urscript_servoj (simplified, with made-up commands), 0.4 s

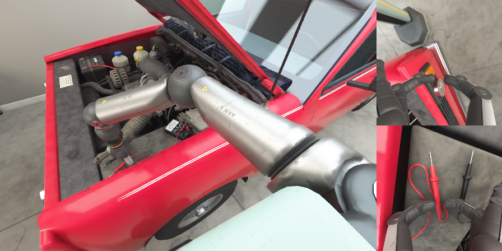R joints 91 -6 -115 66 -65 8 138, 564 72 1012, 5 3 -100, 90 44 6, 12, tips 0 -15 129, 23 102 130, 0 14 131, -23 100 132. L joints 1 100 -10 99 -81 18 -14, 368 554 1131, -6 -16 -99, 37 91 -17, 15, tips 0 17 129, 23 -102 129, 0 -16 130, -23 -102 129. Torso joints 918. Base. Head -25 48. Camera 127 -29 1643, 60 -29 -74, -42 -91 0
right: servoj([1.5830, -0.1040, -2.0076, 1.1496, -1.1262, 0.1450, 2.4124])
right: rq_move(231)
right: set_thumb([0.000, -0.015, 0.129])
right: set_index([0.023, 0.102, 0.130])
right: set_middle([0.000, 0.014, 0.131])
right: set_ring([-0.023, 0.100, 0.132])
left: servoj([0.0113, 1.7385, -0.1719, 1.7201, -1.4202, 0.3086, -0.2467])
left: rq_move(224)
left: set_thumb([0.000, 0.017, 0.129])
left: set_index([0.023, -0.102, 0.129])
left: set_middle([0.000, -0.016, 0.130])
left: set_ring([-0.023, -0.102, 0.129])
set_torso([0.918])
set_base([0.000, 0.000, 0.0000])
set_head([-0.4368, 0.8361])

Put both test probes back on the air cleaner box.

right: servoj([1.5897, -0.0998, -2.0013, 1.1592, -1.1321, 0.1452, 2.4161])
right: rq_move(227)
right: set_thumb([0.000, -0.016, 0.129])
right: set_index([0.023, 0.103, 0.129])
right: set_middle([0.000, 0.015, 0.130])
right: set_ring([-0.023, 0.102, 0.129])
left: servoj([0.0131, 1.7385, -0.1736, 1.7207, -1.4201, 0.3086, -0.2464])
left: rq_move(223)
left: set_index([0.023, -0.103, 0.129])
left: set_middle([0.000, -0.016, 0.131])
set_base([0.000, 0.000, 0.0006])
